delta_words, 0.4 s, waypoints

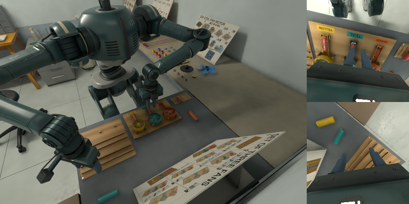R -229 499 204, 0 100 0, -97 0 24, 67. L -19 552 545, -1 100 0, 90 1 44, 21. Base. Camera 592, -1 69 72, 100 2 0

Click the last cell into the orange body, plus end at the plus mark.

R right 0 L right 141 up 2 away 83 cw 1 B500500500
